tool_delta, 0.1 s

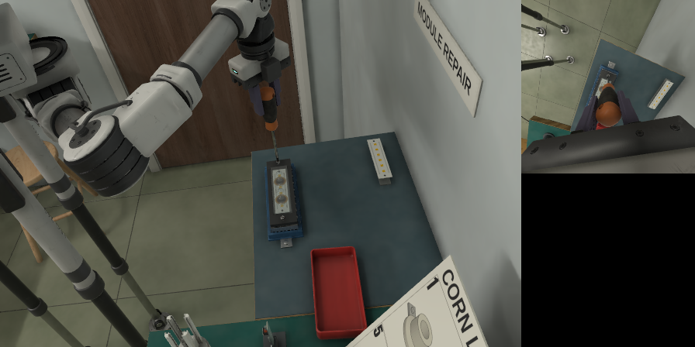R -74 547 753, 0 100 0, 80 0 60, 33. Camera 759, -11 70 71, 99 16 0

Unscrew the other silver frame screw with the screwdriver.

R499501502500500440490
